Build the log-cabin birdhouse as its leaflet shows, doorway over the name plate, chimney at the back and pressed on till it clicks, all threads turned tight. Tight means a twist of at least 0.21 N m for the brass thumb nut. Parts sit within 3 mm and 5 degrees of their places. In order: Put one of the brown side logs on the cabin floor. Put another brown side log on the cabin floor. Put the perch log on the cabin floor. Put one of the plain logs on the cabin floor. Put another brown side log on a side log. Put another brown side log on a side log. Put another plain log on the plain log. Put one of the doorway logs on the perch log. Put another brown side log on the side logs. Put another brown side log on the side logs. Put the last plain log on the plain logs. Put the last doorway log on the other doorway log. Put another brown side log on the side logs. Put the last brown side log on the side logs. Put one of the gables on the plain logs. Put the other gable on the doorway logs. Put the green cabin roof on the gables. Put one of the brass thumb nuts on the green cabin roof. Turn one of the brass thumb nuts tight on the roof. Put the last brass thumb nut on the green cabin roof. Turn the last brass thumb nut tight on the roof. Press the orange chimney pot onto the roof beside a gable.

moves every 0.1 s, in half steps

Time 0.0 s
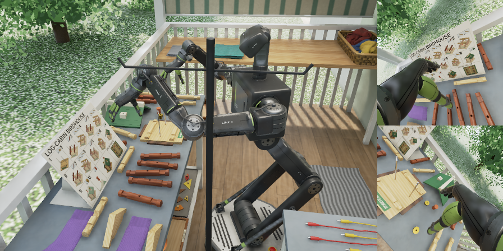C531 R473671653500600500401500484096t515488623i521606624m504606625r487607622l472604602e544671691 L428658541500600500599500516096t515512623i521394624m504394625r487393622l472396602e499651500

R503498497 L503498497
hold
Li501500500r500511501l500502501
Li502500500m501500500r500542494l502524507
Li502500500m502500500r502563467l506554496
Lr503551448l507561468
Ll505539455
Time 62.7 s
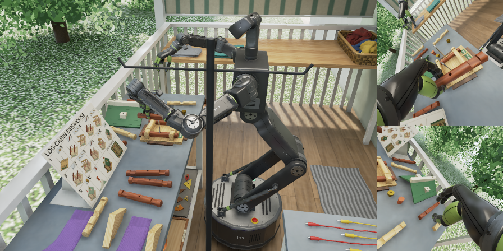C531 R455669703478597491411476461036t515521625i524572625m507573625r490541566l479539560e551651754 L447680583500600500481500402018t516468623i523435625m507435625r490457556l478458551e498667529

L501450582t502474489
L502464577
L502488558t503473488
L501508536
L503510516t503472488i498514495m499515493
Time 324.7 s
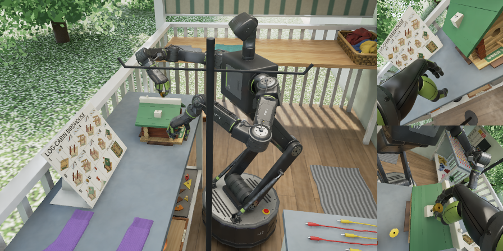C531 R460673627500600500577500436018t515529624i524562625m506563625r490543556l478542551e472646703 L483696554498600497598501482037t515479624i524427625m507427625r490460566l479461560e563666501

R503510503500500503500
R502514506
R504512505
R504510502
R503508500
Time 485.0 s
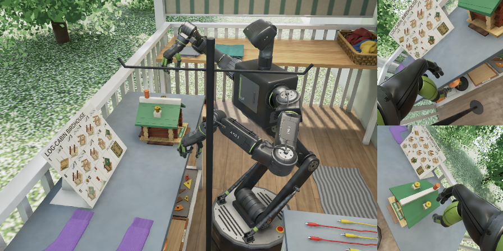C531 R479641633498600500407498464036t515521624i524572626m506572626r490540566l478539560e517634705 L496696517499600497598501482037t515479624i524427625m507427625r490460566l479461560e577666465

R568480529
R551486520
R527492511502500499500
R510494502
hold
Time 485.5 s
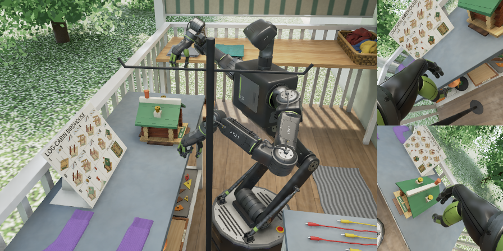C531 R486639636498600501407499464036t515521624i524572626m506572626r490540566l478539560e519635706 L496696517499600497598501482037t515479624i524427625m507427625r490460566l479461560e577666465

hold
hold
hold
R503500500
hold
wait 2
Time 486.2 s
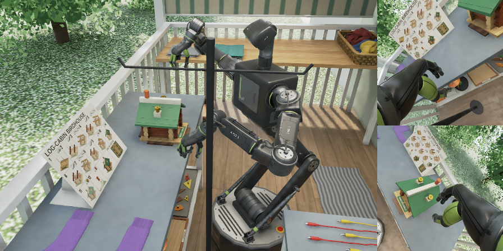C531 R486639636499600501407499464036t515521624i524572626m506572626r490540566l478539560e519635706 L496696517499600497598501482037t515479624i524427625m507427625r490460566l479461560e577666465

hold
hold
hold
hold
hold
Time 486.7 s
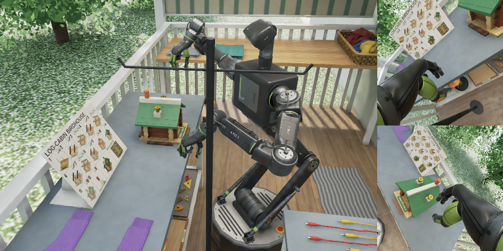C531 R486639636499600501407499464036t515521624i524572626m506572626r490540566l478539560e519635706 L496696517499600497598501482037t515479624i524427625m507427625r490460566l479461560e577666465

done
